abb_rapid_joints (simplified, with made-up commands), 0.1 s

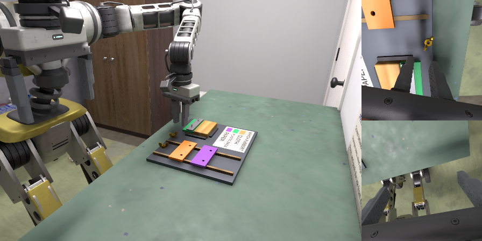R joints 114 57 -94 122 -70 97 -114, 346 -207 244, 0 0 -100, 0 -100 0, 110. L joints 100 50 -116 122 -95 71 149, 358 186 60, 0 0 -100, -97 23 0, 25. Torso joints 375. Base. Camera 723 -470 397, -44 80 -41, 87 49 0
T_ROB_R: MoveAbsJ [114.5,56.7,-93.6,122.0,-69.6,97.1,-113.8], v10, fine, tool0;
T_ROB_R: g_MoveTo 110.0;
T_ROB_L: MoveAbsJ [99.6,50.0,-115.6,122.5,-94.6,71.5,148.8], v10, fine, tool0;
T_ROB_L: g_MoveTo 25.1;
Set_torso [375.4];
Set_base [0.0,0.0,0.0];

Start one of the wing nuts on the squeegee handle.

T_ROB_R: MoveAbsJ [114.6,56.6,-93.5,122.0,-69.4,97.2,-113.7], v10, fine, tool0;
T_ROB_L: MoveAbsJ [98.7,45.9,-115.5,123.7,-95.8,70.7,148.3], v200, fine, tool0;
Set_torso [374.4];
